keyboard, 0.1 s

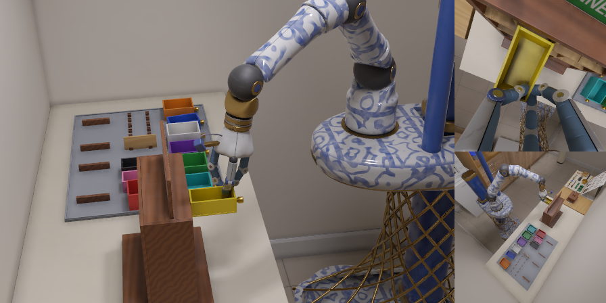R -26 844 1298, -19 98 -7, -5 7 100, 0, tips 0 -9 146, 6 4 145, -4 5 145. Base. Camera 1871, -1 50 86, 100 3 0

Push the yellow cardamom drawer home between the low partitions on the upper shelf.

> a2 z20
